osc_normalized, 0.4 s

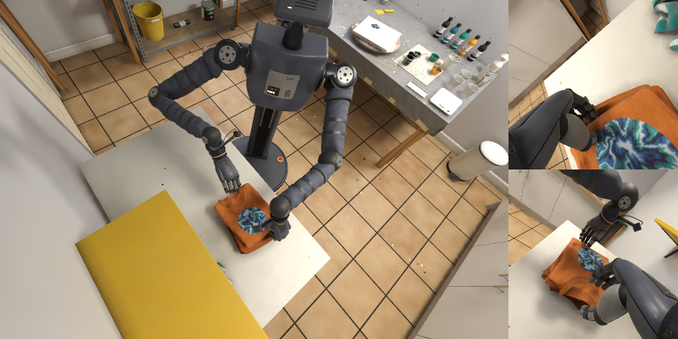R 478 -125 148, 13 11 -98, 73 66 17, 44, tips 15 17 125, 21 76 126, 4 77 125, -12 77 122, -28 79 109. L 630 65 82, -25 -28 -93, -62 -69 37, 20, tips 15 -29 124, 21 -66 125, 4 -62 125, -12 -59 122, -28 -62 109. Base. Camera 862 -97 1040, -46 6 -89, -14 98 13

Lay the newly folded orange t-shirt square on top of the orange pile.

[0.000, 0.000, 0.000, 0.000, 0.000, 0.000, 0.09, 0.000, 0.000, 0.000, 0.000, 0.000, 0.000, 0.000, 0.000, 0.000, 0.000, 0.000, 0.000, 0.000, 0.000, 0.000, -0.002, 0.009, 0.016, 0.000, 0.000, 0.000, 0.83, 0.003, -0.031, 0.001, 0.000, 0.028, 0.000, 0.000, 0.031, 0.001, 0.000, 0.048, 0.001, -0.002, 0.049, 0.001, 0.000, 0.000, 0.000]
